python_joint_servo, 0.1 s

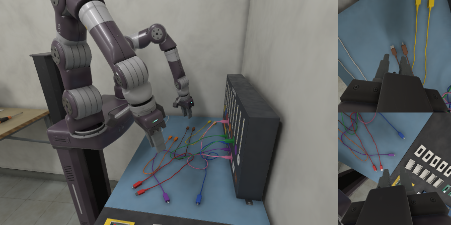R joints 29 -1 14 125 22 39 -89, 342 -284 262, 19 17 -97, 68 -73 0, 26. L joints 11 9 50 102 -57 14 95, 383 299 98, 13 24 -96, 79 -61 -4, 27. Torso joints 730. Base. Camera 464 -731 562, -17 90 -40, 98 17 -3
right.servo_j([0.505, -0.014, 0.251, 2.179, 0.392, 0.681, -1.558])
right.gripper.move(0.026)
left.servo_j([0.197, 0.165, 0.875, 1.782, -0.992, 0.247, 1.666])
left.gripper.move(0.027)
torso.move(0.730)
base.move(0.000, 0.000, 0.000)

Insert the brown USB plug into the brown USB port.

right.servo_j([0.513, -0.009, 0.249, 2.173, 0.382, 0.685, -1.558])
left.servo_j([0.154, 0.100, 1.067, 1.638, -1.039, 0.310, 1.903])
